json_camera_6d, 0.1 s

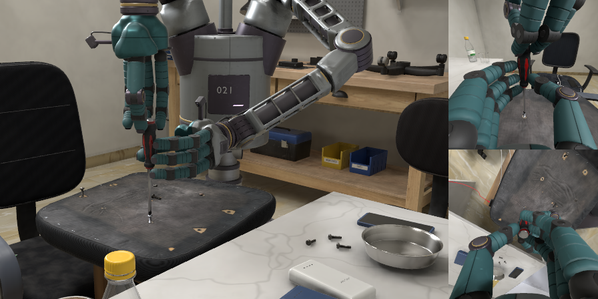R -188 -71 1247, 0 97 24, 5 -24 97, 22, tips 0 -24 231, 37 5 232, 0 26 234, -37 15 235. L -166 17 1281, -60 19 -77, -80 -16 58, 18, tips 0 26 232, 37 -26 234, 0 -21 235, -37 -14 234. Camera 461, 1 -97 -25
{"right": {"position": [-0.188, -0.071, 1.247], "rotation": [-0.999, -0.018, 0.051, 0.054, -0.239, 0.969], "gripper": 0.022, "thumb": [0.000, -0.024, 0.231], "index": [0.037, 0.005, 0.232], "middle": [0.000, 0.026, 0.234], "ring": [-0.037, 0.015, 0.235]}, "left": {"position": [-0.166, 0.017, 1.281], "rotation": [0.011, -0.968, -0.251, -0.798, -0.160, 0.580], "gripper": 0.018, "thumb": [0.000, 0.026, 0.232], "index": [0.037, -0.026, 0.234], "middle": [0.000, -0.021, 0.235], "ring": [-0.037, -0.014, 0.234]}}

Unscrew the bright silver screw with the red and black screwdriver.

{"right": {"position": [-0.191, -0.073, 1.253], "rotation": [-0.916, -0.109, 0.385, 0.400, -0.220, 0.890], "gripper": 0.025, "thumb": [0.000, -0.026, 0.231], "index": [0.037, 0.008, 0.232], "middle": [0.000, 0.028, 0.234], "ring": [-0.037, 0.017, 0.235]}, "left": {"position": [-0.167, 0.017, 1.282], "rotation": [0.008, -0.968, -0.251, -0.797, -0.157, 0.584], "gripper": 0.003, "thumb": [0.000, 0.021, 0.230], "index": [0.037, -0.023, 0.234], "middle": [0.000, -0.019, 0.234], "ring": [-0.037, -0.013, 0.234]}}
